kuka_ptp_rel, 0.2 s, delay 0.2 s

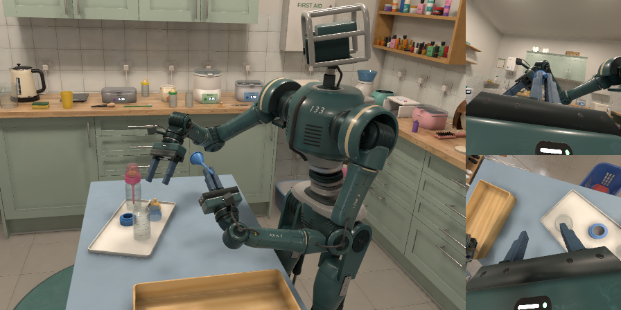R joints 42 37 -31 107 -127 79 20, 554 -163 214, 54 39 -75, 41 -90 -17, 64. L joints 19 4 -18 84 -44 69 -92, 453 -8 282, 0 -80 60, -100 0 0, 7. Torso joints 493. Base. Camera 990 1018 774, -48 -80 -35, -86 50 4

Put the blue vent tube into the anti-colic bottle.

R: PTP_REL {A1 -2.45, A2 2.04, A3 3.80, A4 2.17, A5 8.01, A6 -3.30, A7 -6.81}
L: GRIP(0.0)
